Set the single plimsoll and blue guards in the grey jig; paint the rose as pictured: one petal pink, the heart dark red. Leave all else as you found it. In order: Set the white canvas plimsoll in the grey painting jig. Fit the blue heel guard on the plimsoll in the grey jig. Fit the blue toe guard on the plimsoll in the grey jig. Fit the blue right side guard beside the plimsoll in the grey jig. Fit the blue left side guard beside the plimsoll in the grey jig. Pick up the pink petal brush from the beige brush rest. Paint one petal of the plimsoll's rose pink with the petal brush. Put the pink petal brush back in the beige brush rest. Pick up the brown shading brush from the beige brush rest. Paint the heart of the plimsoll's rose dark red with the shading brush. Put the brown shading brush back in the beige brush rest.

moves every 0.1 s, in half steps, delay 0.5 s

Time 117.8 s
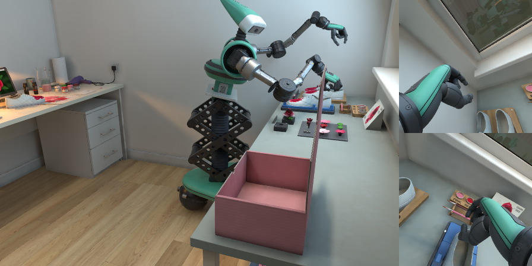C520 R693604711514598516592494460010t517529607i518564608m507544574r490541566l479539559e607587654 L716538757534594496407535511014t515473624i515433625m506457574r490460566l479461560e634552815

R525528490499500496500t500499501i499504501m500500501r500500501l500500501
R517526490i500502501
R510524492
R505522495
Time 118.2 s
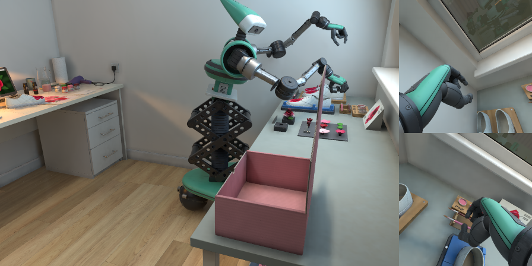C520 R704608712517597515592490462005t518532605i519559606m506544573r490540565l479539559e610586659 L716538757534594496407535511014t515473624i515433625m506457574r490460566l479461560e634552815

R503520497
R500514500
hold
hold
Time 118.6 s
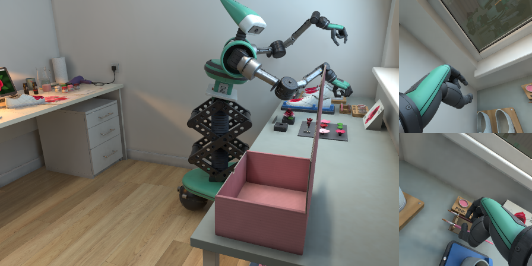C520 R709614711519597515592488462006t518532606i518562608m506544574r490540566l479539560e610587661 L716538757534594496407535511014t515473624i515433625m506457574r490460566l479461560e634552815

hold
R499518498500498500500
R499534498
R499540498
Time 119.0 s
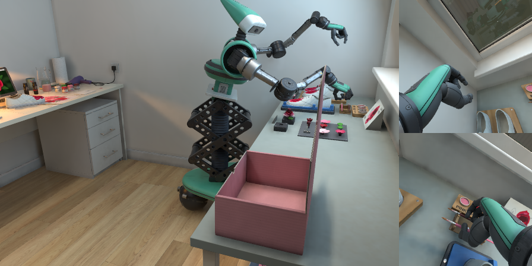C520 R710618710519597514592488462006t518532606i518562608m506544574r490540566l479539560e610588661 L716538757534594496407535511014t515473624i515433625m506457574r490460566l479461560e634552815

R501532498501500498500
R500520500
hold
hold
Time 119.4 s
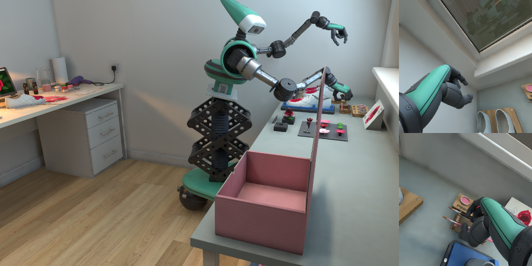C520 R709621710519597515592488463006t518532606i518562608m506544574r490540566l479539560e609589661 L716538757534594496407535511014t515473624i515433625m506457574r490460566l479461560e634552815

Rt500502500i500497500
Rt500505500i500495500
hold
Ri501495500
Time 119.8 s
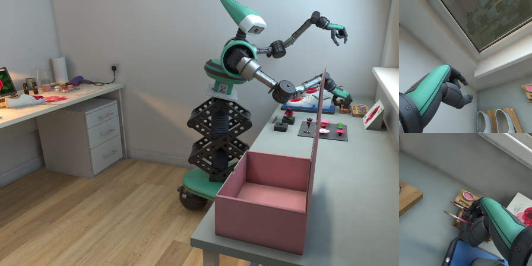C520 R710626710519597515592487463006t518532606i518562608m506544574r490540566l479539560e608591661 L716538757534594496407535511014t515473624i515433625m506457574r490460566l479461560e634552815

Rt500497500i501495500
Ri501495500
Ri500495499
Rt500502500i500499499l500500499
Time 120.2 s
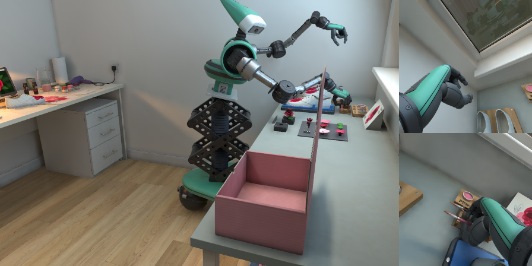C520 R709626710519597515592487463002t518534606i518559608m506544574r490540566l479539560e608591661 L716538757534594496407535511014t515473624i515433625m506457574r490460566l479461560e634552815

Rt500505498i500498497m500500497r500500497l500500497
Rt501506498i501497498l501500497
Rt500503499i500498499m500500497r500500497
Rt500504499i501496498m500500497r500500497l501501498
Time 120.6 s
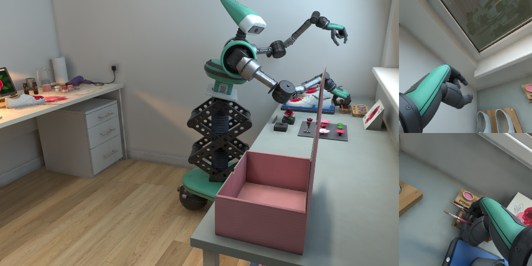C520 R709626710519597515592487463001t518533606i519554608m506544574r490540566l479539560e608591661 L716538757534594496407535511014t515473624i515433625m506457574r490460566l479461560e634552815

Rt500504499i501495498m500500497l500500498
Rt500505498m500500497r500500497l500500498
Ri501494497m500500497r500500497l500500498
R500496500t500505498m500500497l500501498
